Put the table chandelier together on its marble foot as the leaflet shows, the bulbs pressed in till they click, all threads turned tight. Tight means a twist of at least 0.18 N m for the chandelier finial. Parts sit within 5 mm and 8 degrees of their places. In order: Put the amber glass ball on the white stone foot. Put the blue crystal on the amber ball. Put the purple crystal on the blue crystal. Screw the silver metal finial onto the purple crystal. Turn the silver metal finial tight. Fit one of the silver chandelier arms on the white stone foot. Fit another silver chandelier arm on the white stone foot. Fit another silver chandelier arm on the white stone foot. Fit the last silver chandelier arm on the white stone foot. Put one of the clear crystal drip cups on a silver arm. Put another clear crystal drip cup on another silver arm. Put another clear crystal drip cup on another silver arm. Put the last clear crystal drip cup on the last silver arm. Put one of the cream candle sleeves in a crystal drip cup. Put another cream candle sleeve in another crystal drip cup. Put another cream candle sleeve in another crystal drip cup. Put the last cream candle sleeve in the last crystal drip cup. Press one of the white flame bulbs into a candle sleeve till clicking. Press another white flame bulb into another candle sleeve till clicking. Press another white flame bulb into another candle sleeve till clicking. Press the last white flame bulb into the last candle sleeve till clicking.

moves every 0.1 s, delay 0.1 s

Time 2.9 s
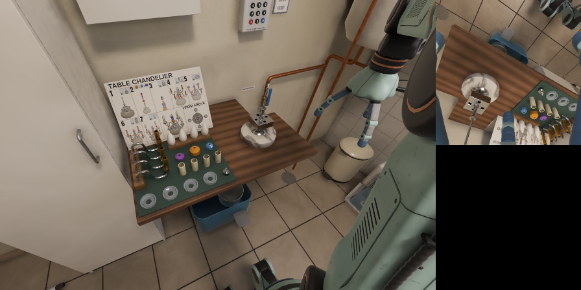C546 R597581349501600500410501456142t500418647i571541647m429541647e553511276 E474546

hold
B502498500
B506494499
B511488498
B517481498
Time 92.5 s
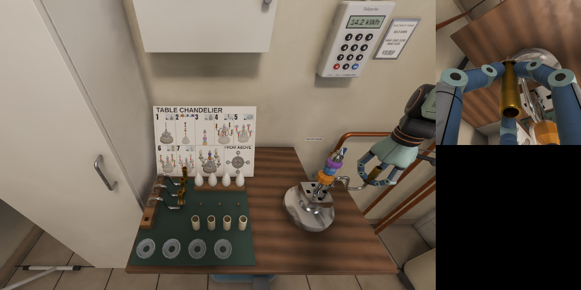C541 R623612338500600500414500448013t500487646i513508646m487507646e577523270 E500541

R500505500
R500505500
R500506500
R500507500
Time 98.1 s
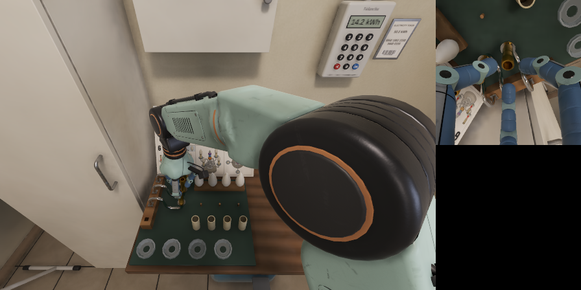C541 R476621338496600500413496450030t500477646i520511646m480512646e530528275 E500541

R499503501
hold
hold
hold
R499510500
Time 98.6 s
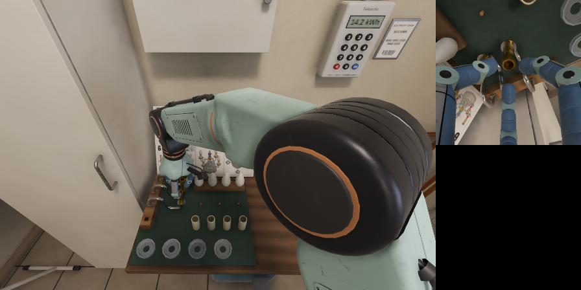C541 R476622339495600501413496450030t500477646i520511646m480512646e529529276 E500541

R499521500
R498529500
R498532500
R499529500
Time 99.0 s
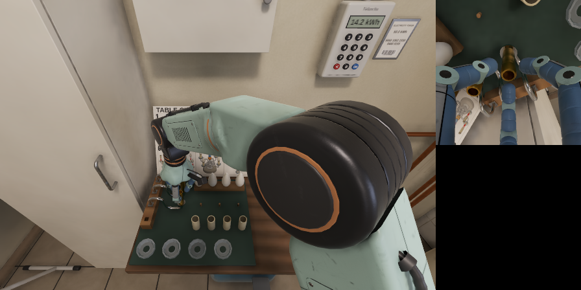C541 R475632338495600500413496450030t500477646i520511646m480512646e527532279 E500541

R499524500
R499513500
R500504500
hold
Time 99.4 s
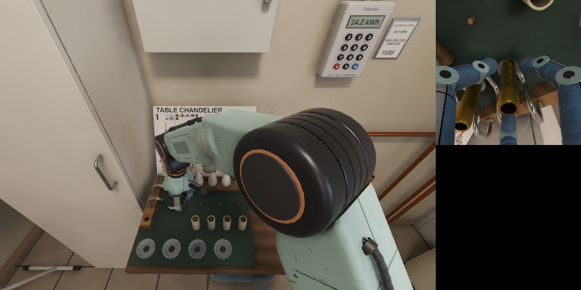C541 R475640339495600500413496450030t500477646i520511646m480512646e525535281 E500541

Rt500505500i496498500m504497500
R500500500
Rt500505500
Rt500505500i496498500m504498500
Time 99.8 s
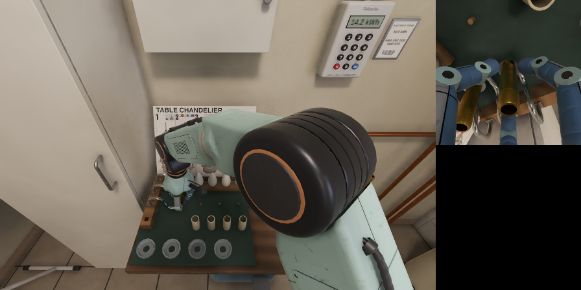C541 R475640339495600501413496450022t500481647i517510646m483510647e525535281 E500541

Rt500505500i496498500m504498500
Rt500505500i496498500m504498500
Rt500500499i501500500m502499500
Rt500508496i491494495m510494495
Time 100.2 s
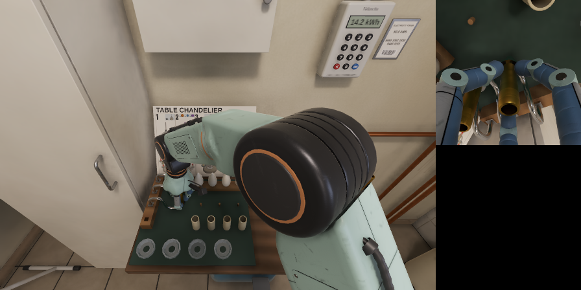C541 R475640339495600501413496450016t500485646i514508646m486508647e525535281 E500541

Rt500516491i481489487m519489487
Rt500522488i474485482m526485481
R500499500t500520488
R499491500500500499500m524486482
R497483501500500498500t500519489
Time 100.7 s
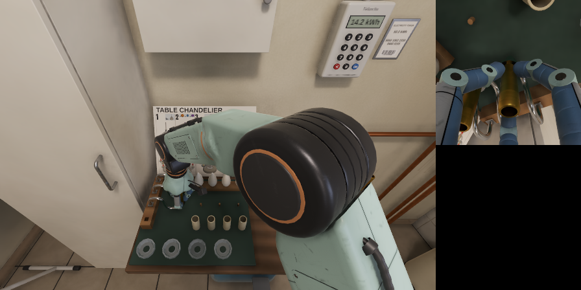C541 R475639338496600500413497450013t500487645i513508645m487508646e525534280 E500541

R498478501m524485482
R501475499500501499500
R510469496500504500500
R520466493499508500500
